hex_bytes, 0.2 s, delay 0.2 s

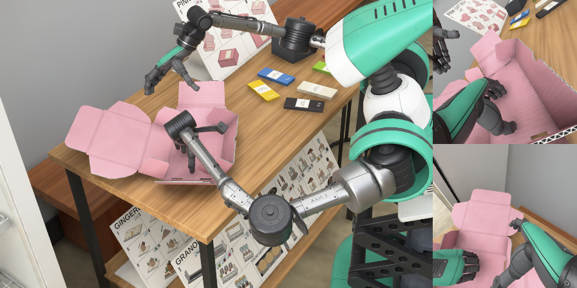R -179 891 1372, 6 87 -49, -93 23 29, 96, tips 15 -30 111, 21 124 112, 4 126 112, -12 125 109, -30 121 88. L -127 1024 1238, -2 100 0, 0 0 -100, 64, tips 14 -6 124, 21 -86 125, 4 -85 125, -12 -86 121, -28 -88 109. Base. Camera 1040, -4 62 79, 100 6 0

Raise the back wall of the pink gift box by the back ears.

76A87E95A7FE81081700080187A84F7FF7C182B8027D68198008008008008008008008008008008008005D8800800800800800800800800800800800800800800800800800800
